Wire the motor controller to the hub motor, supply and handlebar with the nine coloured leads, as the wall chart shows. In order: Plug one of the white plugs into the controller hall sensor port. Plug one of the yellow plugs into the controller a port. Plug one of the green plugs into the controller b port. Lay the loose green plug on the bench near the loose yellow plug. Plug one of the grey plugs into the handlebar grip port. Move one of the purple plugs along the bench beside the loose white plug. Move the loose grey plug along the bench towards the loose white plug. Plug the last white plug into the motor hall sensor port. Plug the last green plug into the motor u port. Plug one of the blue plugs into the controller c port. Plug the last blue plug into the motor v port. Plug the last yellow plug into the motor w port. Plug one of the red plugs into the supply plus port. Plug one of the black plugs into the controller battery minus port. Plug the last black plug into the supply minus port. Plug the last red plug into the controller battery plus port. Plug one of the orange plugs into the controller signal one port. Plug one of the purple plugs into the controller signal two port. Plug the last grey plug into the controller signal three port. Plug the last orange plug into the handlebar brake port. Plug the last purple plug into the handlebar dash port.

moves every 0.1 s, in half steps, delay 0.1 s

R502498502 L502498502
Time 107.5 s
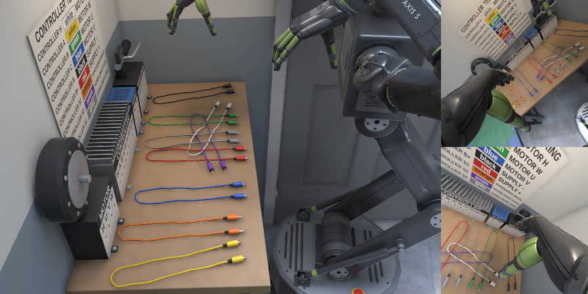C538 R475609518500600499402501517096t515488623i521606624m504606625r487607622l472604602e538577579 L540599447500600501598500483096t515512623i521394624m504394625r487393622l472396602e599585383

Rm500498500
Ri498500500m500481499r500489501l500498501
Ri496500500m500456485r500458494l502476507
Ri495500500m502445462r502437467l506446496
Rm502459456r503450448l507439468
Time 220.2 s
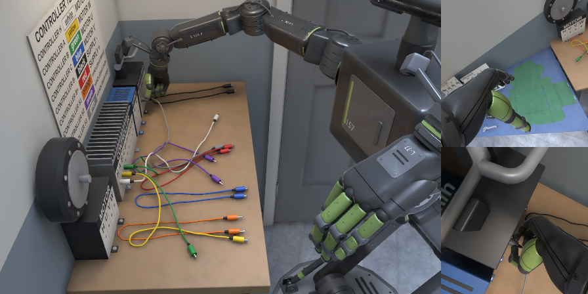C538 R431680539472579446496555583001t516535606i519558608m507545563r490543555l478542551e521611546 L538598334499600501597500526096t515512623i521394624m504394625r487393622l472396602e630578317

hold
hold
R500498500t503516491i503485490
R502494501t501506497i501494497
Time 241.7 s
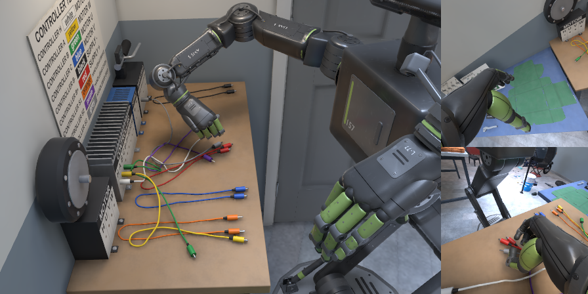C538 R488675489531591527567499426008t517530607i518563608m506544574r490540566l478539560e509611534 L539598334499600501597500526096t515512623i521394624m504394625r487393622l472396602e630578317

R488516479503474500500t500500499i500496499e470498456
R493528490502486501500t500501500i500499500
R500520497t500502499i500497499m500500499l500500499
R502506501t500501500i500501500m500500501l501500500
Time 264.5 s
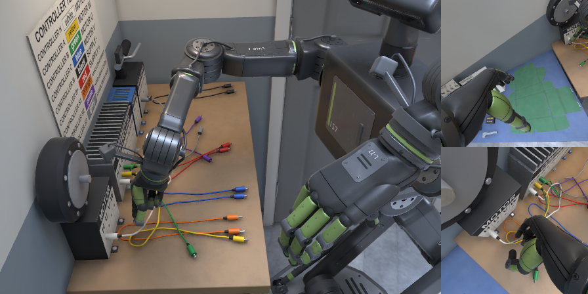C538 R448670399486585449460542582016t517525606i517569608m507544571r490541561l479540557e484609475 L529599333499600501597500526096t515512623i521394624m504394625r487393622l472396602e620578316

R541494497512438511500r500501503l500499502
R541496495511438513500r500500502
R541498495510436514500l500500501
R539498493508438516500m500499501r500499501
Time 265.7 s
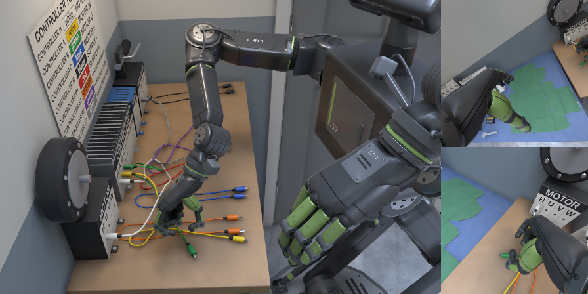C538 R473678394517591462405505469016t517525606i517569608m507543575r490540566l479539559e484610493 L529599333499600501597500526096t515512623i521394624m504394625r487393622l472396602e620578316

R514546498494464508500
R507542500497480505500
R503524502496492502500
hold
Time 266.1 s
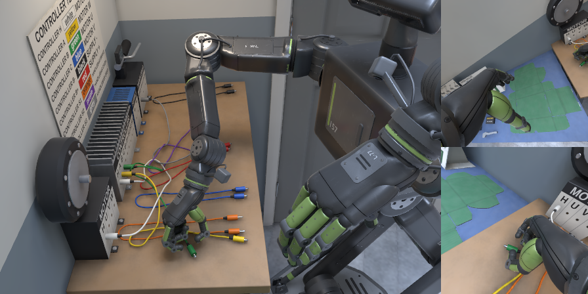C538 R475687393520591463413500451016t517525606i517569608m507543575r490540566l479539559e484616495 L528599333499600501597500526096t515512623i521394624m504394625r487393622l472396602e620578316

R500498503
hold
R500500503t501505500i501495500
R502512504500502500500
R503524507i501495500
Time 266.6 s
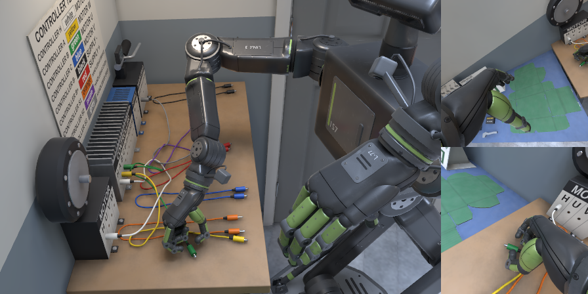C538 R475688393520591463412499452012t517527606i517566608m507543574r490540566l479539559e484617495 L529599333499600501597500526096t515512623i521394624m504394625r487393622l472396602e620578316

R501524506500502500500t500502500i500495500
R502516504i500495500
R502506501t500502500i501495500
Rt500503500i501495500
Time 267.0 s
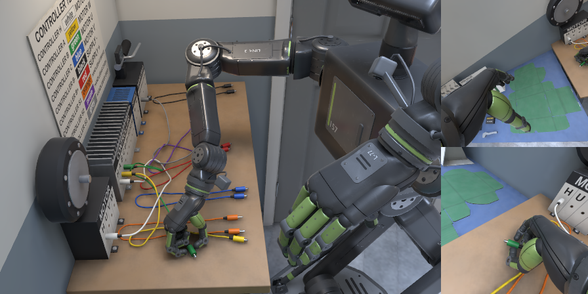C538 R475693394520591463412500453006t518530606i518560608m507543574r490540566l479539559e484621495 L528599333499600501597500526096t515512623i521394624m504394625r487393622l472396602e620578316

Rt500504500i501495500
Rt500501500i500498499
R500500503t501505497i501494496m500500498r500500498l500500498
Rt501510494i502490493m500500497r500500497l501500497
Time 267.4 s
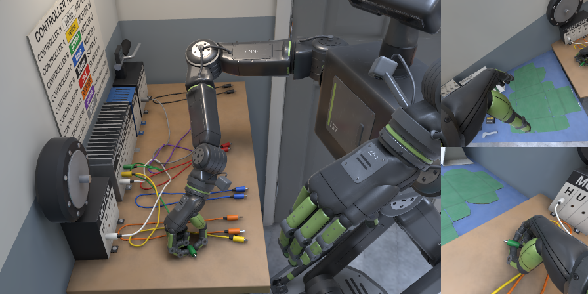C538 R475692394520591463412500453003t518532607i519557608m507543574r490540566l479539559e484620495 L529599333499600501597500526096t515512623i521394624m504394625r487393622l472396602e620578316

Rt500508496i501493495m500500497
Rt500503499i500496498m500500497r500500497l501501497
R500494503t500504498i500495497m500500497r500500497
R500476503t501506497i502492496m500500497l500500498e499476502
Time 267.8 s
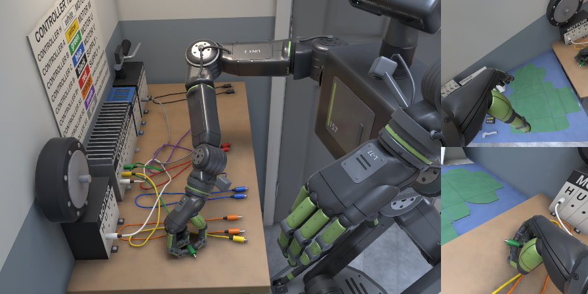C538 R475693394520591463412500453001t518534606i518557607m507543570r490540562l479540556e484620495 L529599333499600501597500526096t515512623i521394624m504394625r487393622l472396602e620578316

R499458504501504498500t501507496m500500497r500500497l500500498
R494448505502522494500t501509496i502489495m500500497l500500498
R490450507504542491500m500500497r500501497l500501498
R486456510505556486500i501489494m500500497l500501498
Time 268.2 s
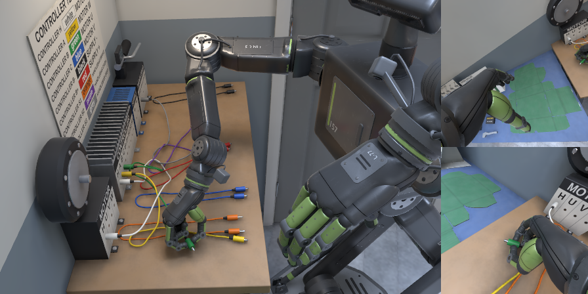C538 R473684394518590461407503463001t518534606i519557608m507543567r491540559l479540553e484614494 L529599333499600501597500526096t515512623i521394624m504394625r487393622l472396602e620578316

R480462511504562483500t501512494i502487493
R476470510503562482500t501514492i503485491m500501498r499501499l500501499e498482472
R474478513500562483500t502516491i504484490e499484470
R474484513499562484500t502518489i503482488m500501499r499501499
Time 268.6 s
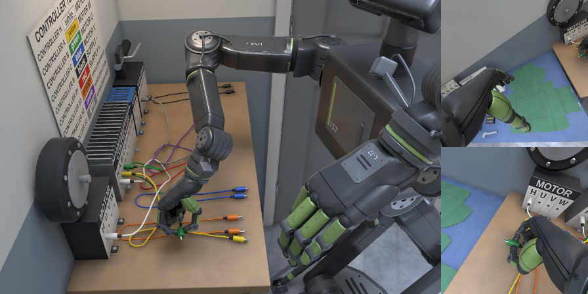C538 R468677396511589457402516507001t517534606i520556608m507544564r490542557l478541551e483610489 L529599333499600501597500526096t515512623i521394624m504394625r487393622l472396602e620578316

R472490512496562485500t503520488i504481487m500501499r500502499
R473494510494562484500
R472496512492562484500
R472498512490562486500
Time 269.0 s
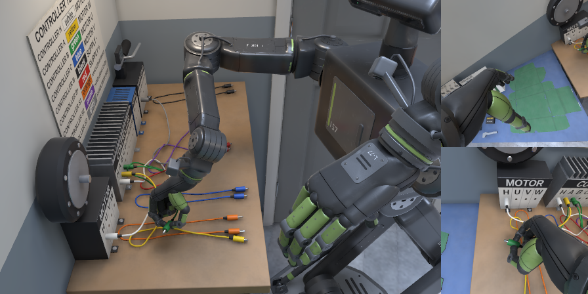C538 R462675398500587451418528550001t518534606i519556608m507545563r490543556l478542551e483612483 L529599333499600501597500526096t515512623i521394624m504394625r487393622l472396602e620578316

R472500512489562487500
R471500509488560489500
R469502510487562491500
R467504508485562494500
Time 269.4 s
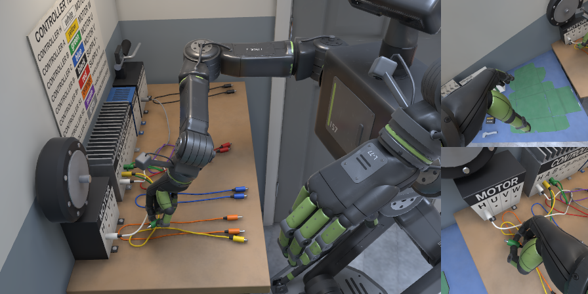C538 R455676400484583447452540578001t518534606i519556608m507545562r490543556l478542551e483615479 L529599333499600501597500526096t515512623i521394624m504394625r487393622l472396602e620578316

R465506507483562496500
R464508506483558496500t502518489i504482488
R463512508485550497500t502514492i503486491m500500499r500500499l500501499
R461514507490536500500t502513493i503487492
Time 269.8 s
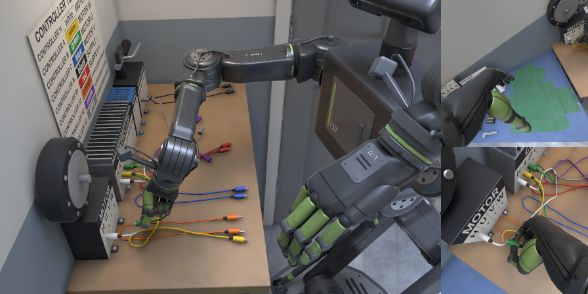C538 R446678401464578449491551585001t517534606i519556608m507545562r490543556l478542551e484619475 L529599333499600501597500526096t515512623i521394624m504394625r487393622l472396602e620578316

R465516505494520501500t502512493
R480510503497508500500t501509495i502491495
Rm500500501
R502496501l500499500
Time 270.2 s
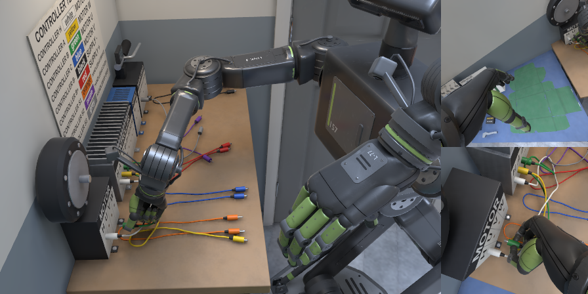C538 R440681402457577452503554584002t518534606i519557608m507545562r490543555l478543550e484621473 L528599333499600501597500526096t515512623i521394624m504394625r487393622l472396602e620578316

Rr500500501
R500498503
R495498504500500497500
R491498506499502494500
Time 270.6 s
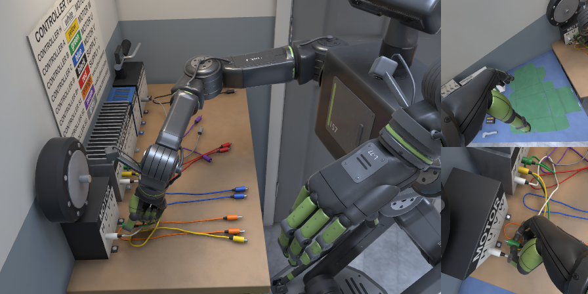C538 R440681402458577452503554584002t517534606i519557608m507545562r490543556l478542550e484621473 L529599333499600501597500526096t515512623i521394624m504394625r487393622l472396602e620578316

R490496503499502492500
R490496503
R490496503
R490498503
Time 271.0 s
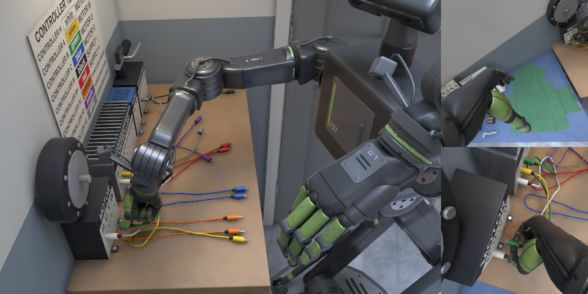C538 R437681402461578452506554584002t517534606i519557608m507545562r490543556l478542550e484621472 L528599333499600501597500526096t515512623i521394624m504394625r487393622l472396602e620578316

R489498502
R489498502
R492498501
R494498501
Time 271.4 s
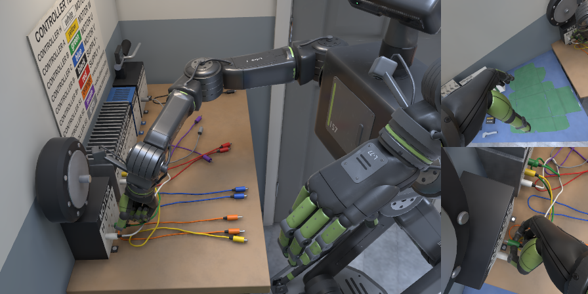C538 R435681402461578452506554584002t517534606i519557608m507545562r490543556l478542550e484621471 L529599333499600501597500526096t515512623i521394624m504394625r487393622l472396602e620578316

R496498502
R498496503501502498500
R498496503
R496498502498502499500
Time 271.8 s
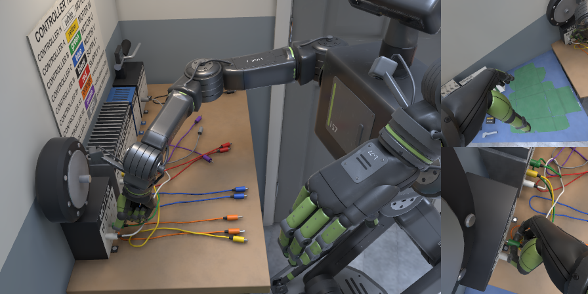C538 R434680402461579453507554584002t517534606i519557608m507545562r490543556l478542550e484621470 L529599333499600501597500526096t515512623i521394624m504394625r487393622l472396602e620578316

R496498502498504499500t502510494i502488493
R496498502t502513493i502486491
R496498502t503515492i503484490
R495498504t503517490i504483489
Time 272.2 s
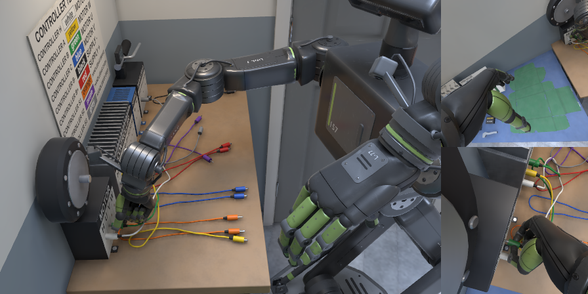C538 R433681402461579453509554583001t517534606i519557608m507545562r490543556l478542550e485621469 L529599333499600501597500526096t515512623i521394624m504394625r487393622l472396602e620577316

Rt503519489i503481487
Rt504520488i504480487
R495498504
hold
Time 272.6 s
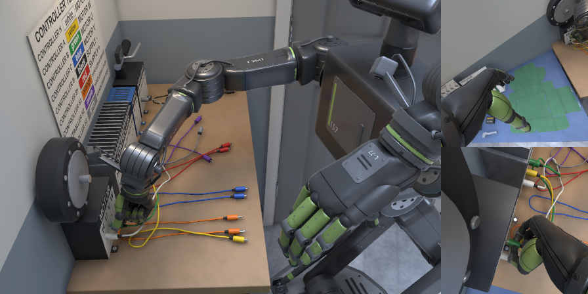C538 R433681402461579453509554583001t517535606i519557608m507545562r490543556l478542550e485621469 L529599333499600501597500526096t515512623i521394624m504394625r487393622l472396602e620577316

hold
R492498504500496503500
R490500507499492504500
R488498506
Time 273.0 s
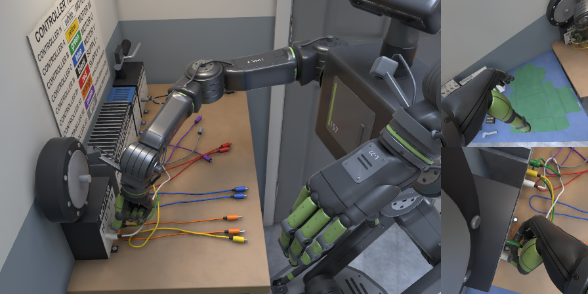C538 R433681402461579452506554584001t517535606i519557608m507545562r490543556l478542550e484621470 L529599333499600501597500526096t515512623i521394624m504394625r487393622l472396602e620577316

R487498505500502500500
R483498503500506497500
R483498503500506497500
R480496503500506497500
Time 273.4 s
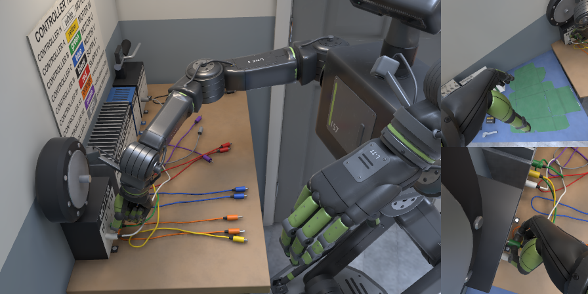C538 R432681402461579452508554584001t516535606i519557608m507545562r490543556l478542550e485621468 L529599333499600501597501526096t515512623i521394624m504394625r487393622l472396602e620577316

R479496502
R480498501500504497500
R480496501
R479496502500504500500
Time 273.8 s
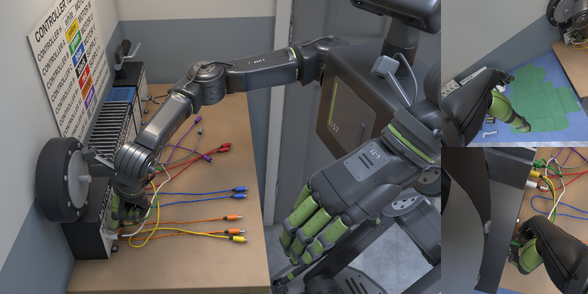C538 R431680402462580453511554583001t516535605i519557608m507545563r490543556l478542550e485621466 L529598333499600501597501526096t515512623i521394624m504394625r487393622l472396602e620577316

R478498499500502500500
R484498501500498503500
R492498504499494504500
R497500505499492504500
